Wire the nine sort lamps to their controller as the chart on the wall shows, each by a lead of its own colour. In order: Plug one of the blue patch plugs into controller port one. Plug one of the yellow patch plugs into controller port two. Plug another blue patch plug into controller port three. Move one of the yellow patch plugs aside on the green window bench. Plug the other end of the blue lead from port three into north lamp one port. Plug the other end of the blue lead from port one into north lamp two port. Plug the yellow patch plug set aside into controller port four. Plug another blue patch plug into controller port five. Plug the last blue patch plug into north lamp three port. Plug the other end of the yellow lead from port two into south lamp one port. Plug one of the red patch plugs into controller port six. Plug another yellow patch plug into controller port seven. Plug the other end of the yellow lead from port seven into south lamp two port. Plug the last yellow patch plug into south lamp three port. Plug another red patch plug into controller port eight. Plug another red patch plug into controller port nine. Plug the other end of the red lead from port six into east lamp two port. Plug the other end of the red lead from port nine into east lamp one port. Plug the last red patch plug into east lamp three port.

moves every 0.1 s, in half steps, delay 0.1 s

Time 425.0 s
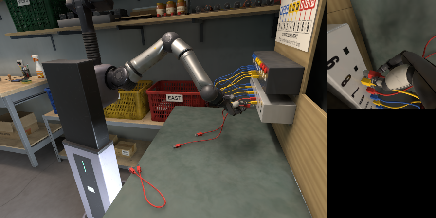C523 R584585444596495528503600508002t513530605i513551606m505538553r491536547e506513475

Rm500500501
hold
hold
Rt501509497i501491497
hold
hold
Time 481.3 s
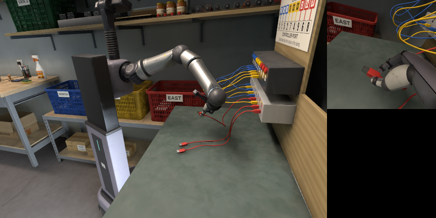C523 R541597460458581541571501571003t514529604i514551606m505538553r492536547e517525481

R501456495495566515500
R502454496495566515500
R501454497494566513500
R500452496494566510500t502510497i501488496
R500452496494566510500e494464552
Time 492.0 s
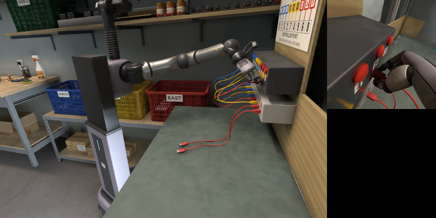C523 R594556440555582482474496404006t508528603i513557606m506538553r492536547e525542524

R452472512t500497500i500501499e488492535
R429466521t502496500i500498499m500499504r500499504e482490552
R408464529t504497501m500498506
R389466536m500499507r500499504
R375472539t503499501m500500506r500499504
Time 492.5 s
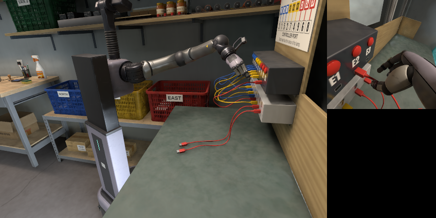C523 R579550444555581482474496404010t511524604i513556605m506536558r492535550e521539536

R372480539499496503500r500499504e454480576
R378486537499490503500r500499504e452478568
R394490533499482503500m500500502e454470555
R411492527500474504500e456456540
R429492521500468504500
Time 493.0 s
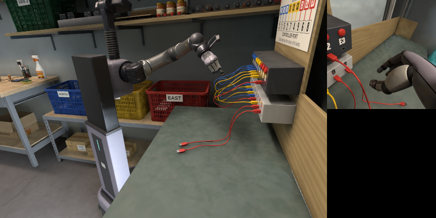C523 R557547451556581485481495402010t512523604i513556605m506536562r492534555e512535548

R444496515501462506500
R455498510501456506500
R463502508501452506500e478432483
R469506507501450506500e484436472
R474512504500450504500e489440462
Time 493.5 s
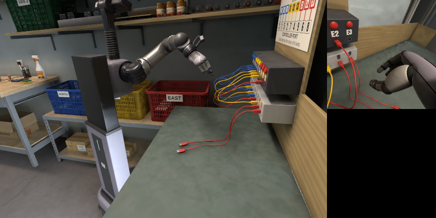C523 R546547455554584504514496401010t512523604i513556605m506536563r492534555e504519549

R478520502501448506500e492438451
R478528499503444505500e497440437
R480534498503440505500e502442425
R482540497505438504500e505446414
R485544498505436504500e507452403
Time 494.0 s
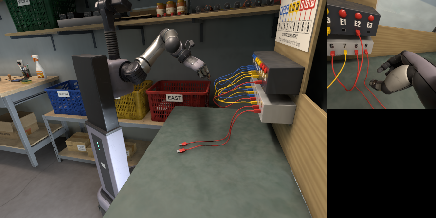C523 R541553455544586527553499415010t512523604i513556605m506536563r492534555e504507535

R485548498506436503500e509462397
R485550498506436503500
R485550498506434503500
R486550499508434502500
R486552499511434503500e513504392
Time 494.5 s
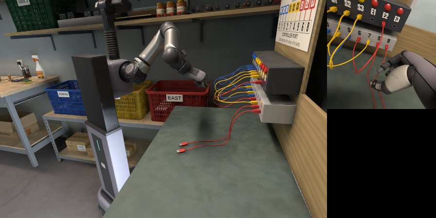C523 R538564455524585547586504449010t512523604i513556605m506536563r492534555e505501513

R486554499511436503500e516516398
R486556499510436501500e516526402
R486556499511436498500e512532407
R484556500512436497500e512538411
R484558500513436499500
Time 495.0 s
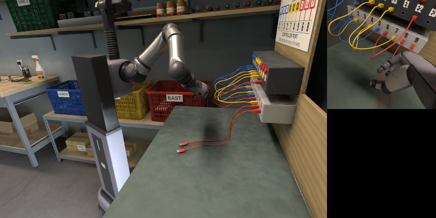C523 R534576455498580560600507494010t512523604i513556605m506536563r492534555e508506493

R484558500512436497500
R484560500512436497500
R482560501513436495500
R478560502513436495500
R475562501512438493500
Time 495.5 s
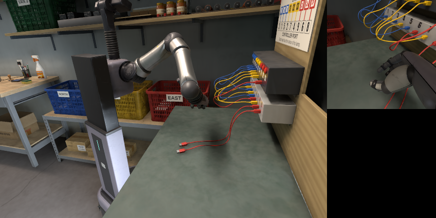C523 R530589455471575559591503541010t512523604i513556605m506536563r492534555e510517478

R472562500512438493500
R470562501513438490500
R470562501513436490500
R468562501510436489500
R468564501507436489500
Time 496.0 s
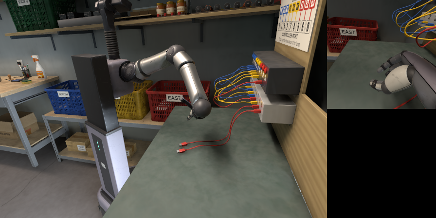C523 R523602454450572548563492578010t512523604i513556605m506536563r492534555e511529469

R468562501507438489500
R470558501507442489500
R472550500506450490500
R479538501502462492500
R485524502501474495500
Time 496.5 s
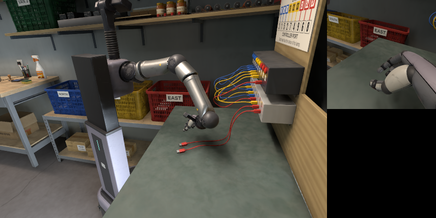C523 R517614453440575529526484595010t512523604i513556605m506536563r492534555e512538465

R492514502
R495504503499494498500
R498500501
hold
hold
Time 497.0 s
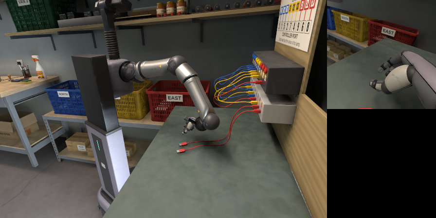C523 R516616453440576525520484597010t512523604i513556605m506536563r492534555e512538465

hold
hold
hold
R500500504
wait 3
B499500501
B494498505
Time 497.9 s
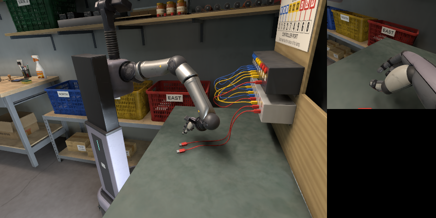C523 R516616453440576525520484597010t512523604i513556605m506536563r492534555e512538465

R498498501 B485493513
B474488523
B464483532
B455479539
B447476546
